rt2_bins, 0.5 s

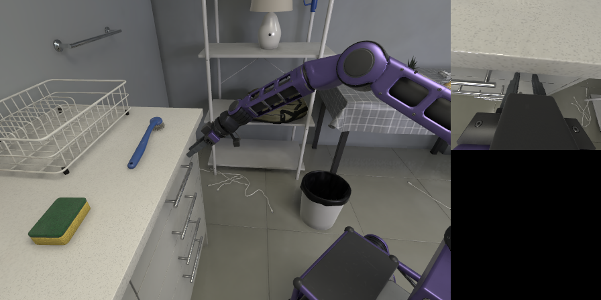R 776 211 44, 53 52 -67, 71 -71 0, 26. Camera 133 540 534, 66 -50 -57, -62 -79 -3

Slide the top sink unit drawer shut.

0 134 133 128 128 128 128 172
